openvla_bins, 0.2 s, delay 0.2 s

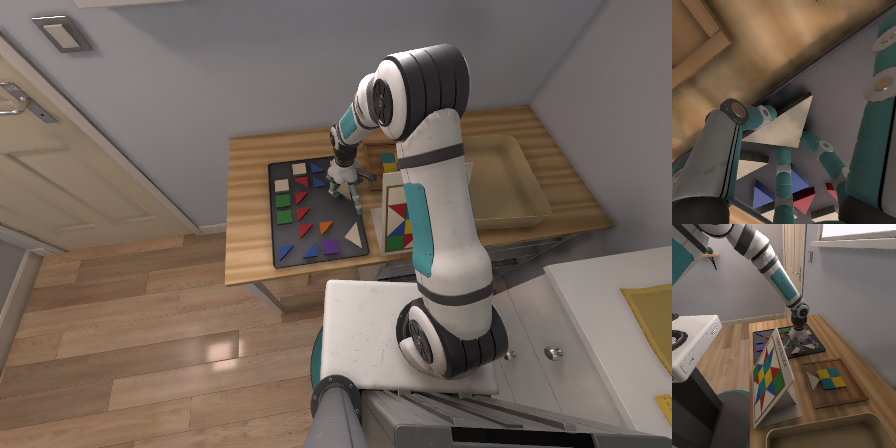R 27 -128 962, 0 46 89, -99 14 -7, 38, tips 0 -27 147, 112 -36 129, 16 22 147, -16 21 147, -113 -37 129. Base. Camera 818, 0 -46 -89

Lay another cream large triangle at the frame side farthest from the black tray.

128 126 125 128 128 128 55 128 128 128 128 128 128 128 128 128 128 128 128 128 128 128 128 128 128
